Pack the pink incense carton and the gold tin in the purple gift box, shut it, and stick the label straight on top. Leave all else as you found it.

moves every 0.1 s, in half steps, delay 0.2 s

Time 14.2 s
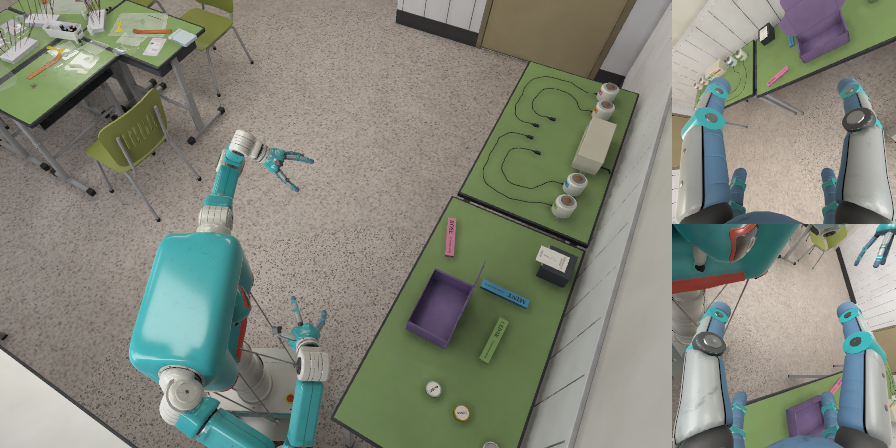C557 R462812372473559576594500534126t500427623i572500623m500572623r428500623e457825278 L453804501577564497497499400126t500573623i573500623m500427623r427500623e384830532

B506525576
B506527568
B505529565
B505531563
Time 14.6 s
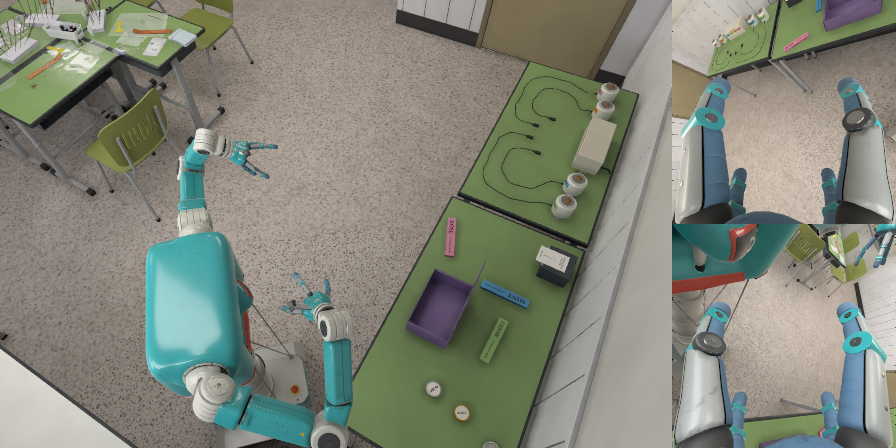C557 R465812390456559567584500555126t500427623i572500623m500572623r428500623e485825300 L426804513576564515520499402126t500573623i573500623m500427623r427500623e348830525

B504533558
B503535554
B503536552
B503538548
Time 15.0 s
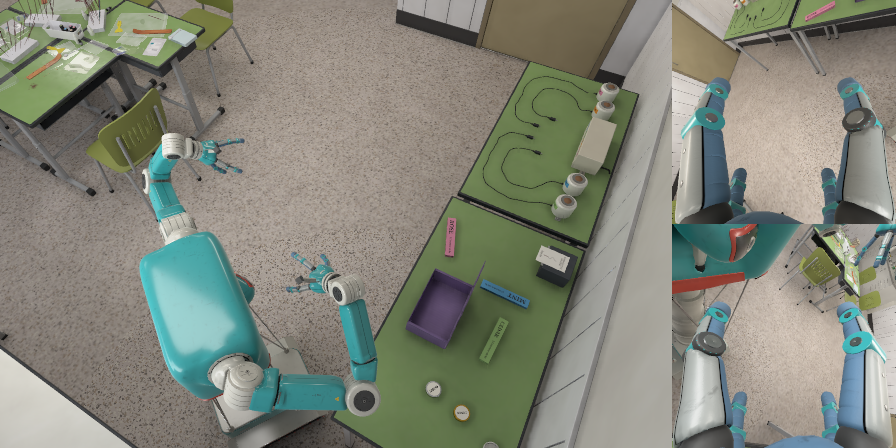C557 R465812410440559553566500575126t500427623i572500623m500572623r428500623e506825326 L394804518569564534545499411126t500573623i573500623m500427623r427500623e319830512

L501498503 B502540541
B501541536
B500542530
B500544525
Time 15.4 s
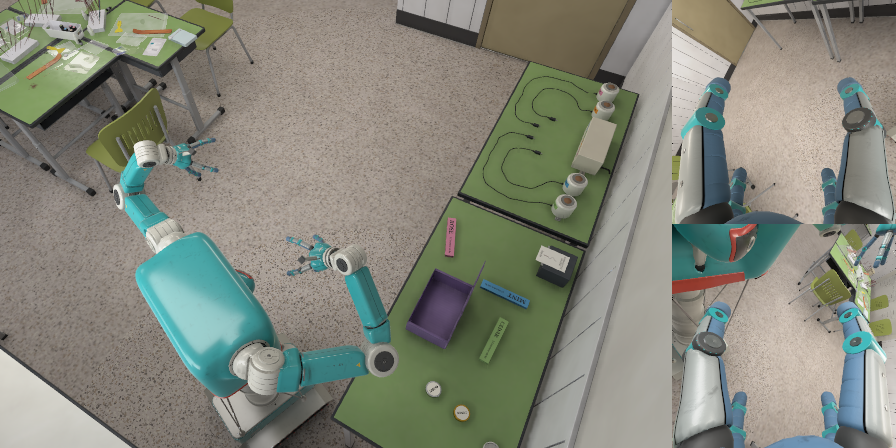C557 R461812425430559540550500587126t500427623i572500623m500572623r428500623e518825350 L371804517561564547562499422126t500573623i573500623m500427623r427500623e298830496

L502498501 B499545523
B498546517
B498547512
L498496495 B497547513
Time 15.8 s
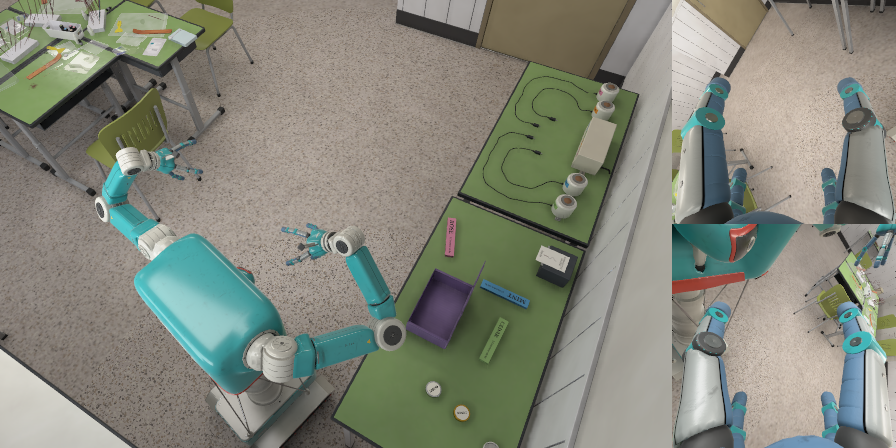C557 R458812434426559532539500592126t500427623i572500623m500572623r428500623e523825366 L358804515555564554571499430126t500573623i573500623m500427623r427500623e288830485

B497549502
hold
R501498498 B501549495
B508549491
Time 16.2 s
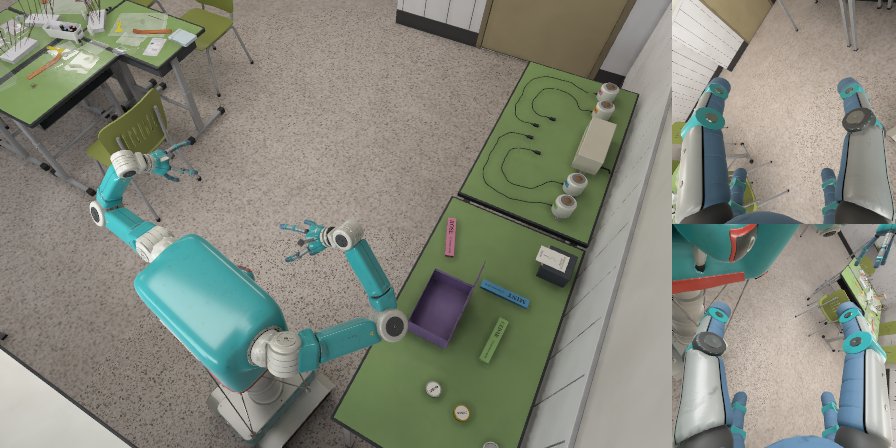C557 R457812436425559529536500593126t500427623i572500623m500572623r428500623e525825372 L354804513553564556574499432126t500573623i573500623m500427623r427500623e285829481

R499498502 L501500503 B516549475
B522548464
B529547455
R500498496 L501496498 B535545448
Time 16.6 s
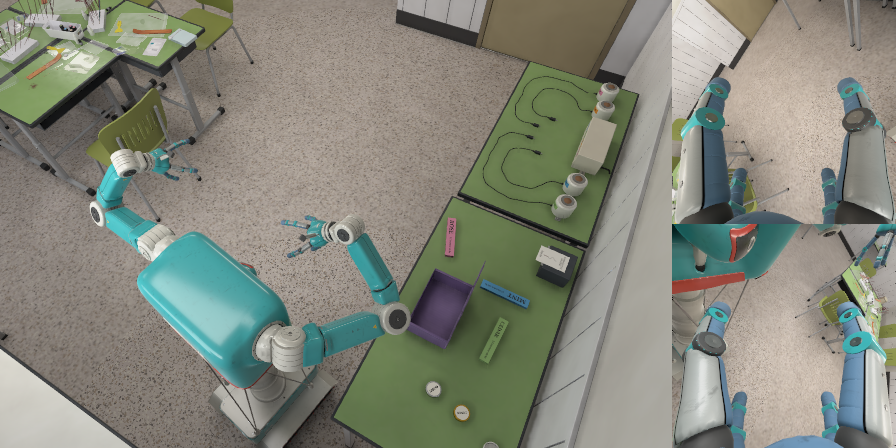C557 R458812440425560527534499594126t500427623i572500623m500572623r428500623e529825378 L353804515552564557575499434126t500573623i573500623m500427623r427500623e287829483

B541543444
B547540439
B553539435
B557537433
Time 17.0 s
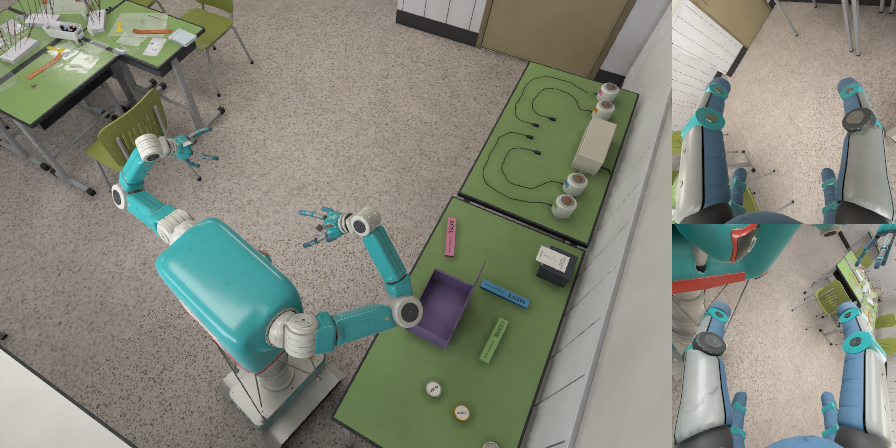C557 R471812449426560531538500592126t500427623i572500623m500572623r428500623e539825383 L370804529554564555572499430126t500573623i573500623m500427623r427500623e303829502

R500498500 B560534432
B564531430
L504498500 B566528428
B567526427
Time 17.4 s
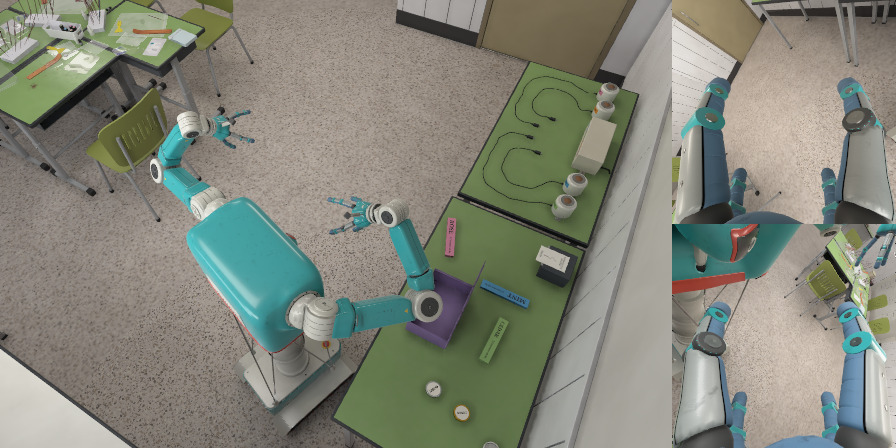C557 R496812461430560539549500587126t500427623i572500623m500572623r428500623e554825387 L405804552560564548563499423126t500573623i573500623m500427623r427500623e333829530

B568523428
B568520429
R503498499 B567517430
B565515431
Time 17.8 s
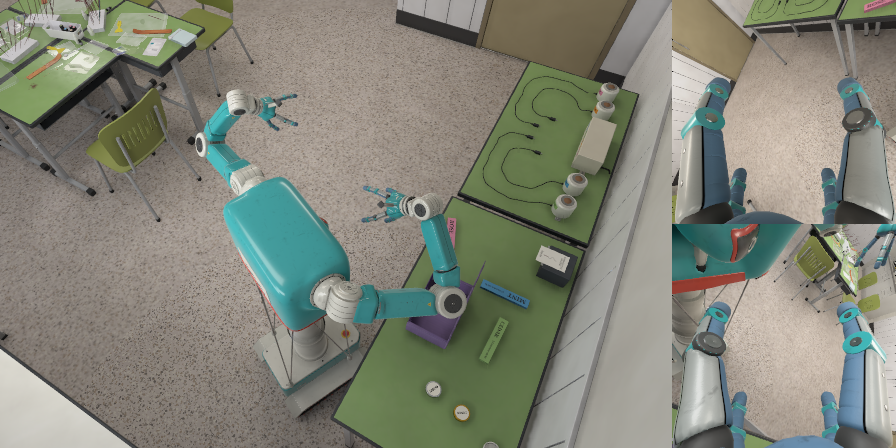C557 R524812470435560548559500580126t500427623i572500623m500572623r428500623e573825389 L446804572566564540553499415126t500573623i573500623m500427623r427500623e371829560

B563513433
B560510435
B555508438
L499498497 B550506441
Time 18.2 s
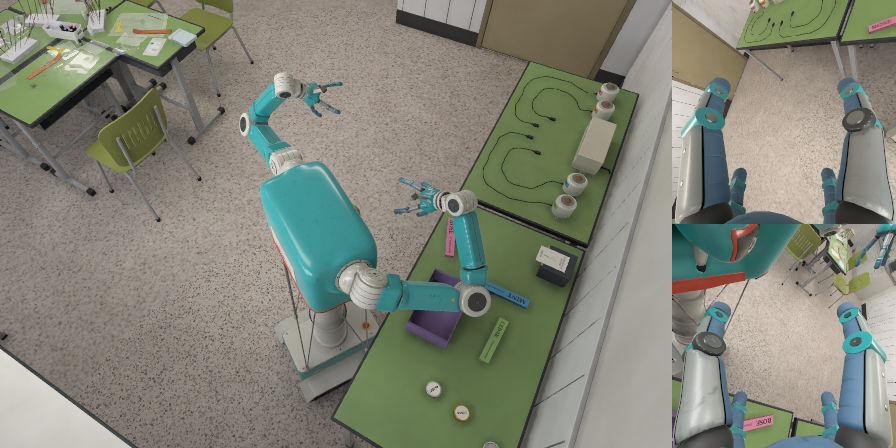C557 R552812476442559555569500573126t500427623i572500623m500572623r428500623e590825390 L487804587570564532543499409126t500573623i573500623m500427623r427500623e410829583

B545504445
B539502449
B532501455
B525500464
